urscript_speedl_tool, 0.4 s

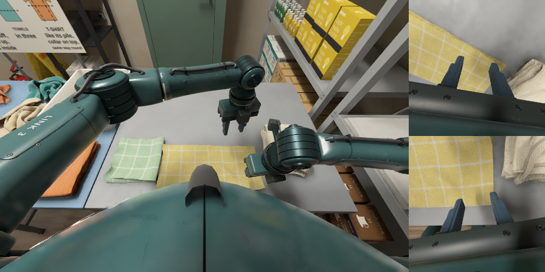R 153 445 212, -4 97 25, 99 0 16, 46. L 96 429 355, -3 100 0, 96 3 27, 46. Base. Head 0 53. Camera 1347, 0 79 61, 100 0 0

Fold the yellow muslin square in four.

speedl(in_tool([-0.027, 0.020, 0.040, 0.03, 0.06, 0.17]), a=5) # right
rq_move(149) # right
speedl(in_tool([-0.052, 0.079, 0.060, 0.03, 0.02, 0.33]), a=5) # left
rq_move(149) # left
set_base([0.000, 0.000, 0.000])
set_head([0.00, 0.00])
